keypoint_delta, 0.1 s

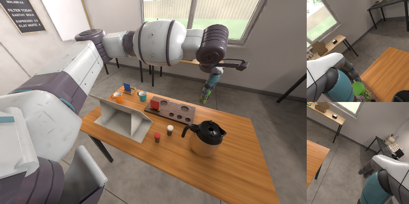R 679 149 -169, 0 100 1, 63 0 77, 119, tips 21 -14 152, 30 130 154, 6 130 155. L 268 300 421, 0 100 -1, -64 -1 -76, 31, tips 21 -32 153, 30 -84 155, 6 -83 154. Base. Head 39 41. Camera 1448, 0 66 75, 100 0 0

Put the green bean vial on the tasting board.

R500500501501499499501500499 L499546547512500514493500491t501486497i500509498m500505498 B500500500
